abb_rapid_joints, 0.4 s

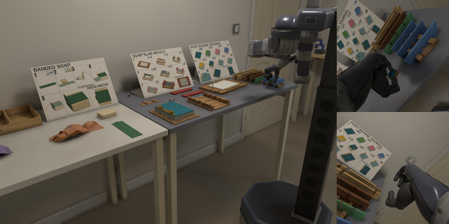R joints 83 27 -5 106 62 -87 -42, 350 -558 222, 53 -11 -84, 82 -16 54, 18, tips 17 24 106, 17 71 108, 6 44 74, -10 40 66, -21 39 59. L joints -49 76 -96 57 40 -78 84, 288 -323 53, 10 11 -99, -86 51 -3, 11, tips 18 -28 107, 18 -64 108, 6 -44 66, -10 -40 59, -21 -40 53. Torso joints 633. Base. Camera -291 1521 583, 58 -73 -38, -79 -62 -2
T_ROB_R: MoveAbsJ [83.3,27.0,-5.2,105.8,62.0,-86.7,-42.1], vmax, fine, tool0;
T_ROB_R: g_MoveTo 18.1;
T_ROB_R: Set_thumb [17.0,24.1,106.1];
T_ROB_R: Set_index [16.8,70.5,107.6];
T_ROB_R: Set_middle [5.8,43.9,74.0];
T_ROB_R: Set_ring [-9.7,40.2,66.0];
T_ROB_R: Set_little [-21.4,39.4,59.2];
T_ROB_L: MoveAbsJ [-49.5,75.6,-96.2,56.7,40.4,-78.4,83.6], vmax, fine, tool0;
T_ROB_L: g_MoveTo 10.9;
T_ROB_L: Set_thumb [17.6,-28.1,106.6];
T_ROB_L: Set_index [17.5,-64.3,108.0];
T_ROB_L: Set_middle [6.2,-43.7,66.4];
T_ROB_L: Set_ring [-9.6,-40.0,59.0];
T_ROB_L: Set_little [-21.2,-39.9,53.3];
Set_torso [633.2];
Set_base [0.0,0.0,0.0];

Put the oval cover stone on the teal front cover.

T_ROB_R: MoveAbsJ [83.3,27.3,-5.2,105.8,62.0,-86.8,-41.8], vmax, fine, tool0;
T_ROB_R: g_MoveTo 18.3;
T_ROB_R: Set_thumb [17.3,24.2,106.2];
T_ROB_R: Set_index [16.4,70.2,107.6];
T_ROB_R: Set_middle [5.7,43.9,74.1];
T_ROB_R: Set_ring [-9.7,40.5,66.6];
T_ROB_R: Set_little [-21.3,38.7,58.8];
T_ROB_L: MoveAbsJ [-47.9,82.3,-93.4,61.2,44.8,-84.3,80.7], vmax, fine, tool0;
T_ROB_L: g_MoveTo 0.0;
T_ROB_L: Set_thumb [17.4,-29.9,105.3];
T_ROB_L: Set_index [18.5,-59.8,106.8];
T_ROB_L: Set_middle [6.2,-44.7,64.9];
T_ROB_L: Set_ring [-10.0,-41.4,57.8];
T_ROB_L: Set_little [-20.9,-40.0,52.8];
Set_torso [631.5];
Set_base [-0.1,-0.1,0.0];
